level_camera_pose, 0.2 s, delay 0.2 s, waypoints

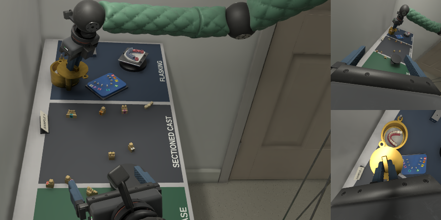R -194 822 1137, -26 95 19, 60 0 80, 13. L -35 622 521, -37 36 86, 92 2 39, 110. Camera 948, 7 65 76, 99 -11 0
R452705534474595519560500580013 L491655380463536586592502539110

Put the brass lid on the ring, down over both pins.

R446705545481594527581500558008
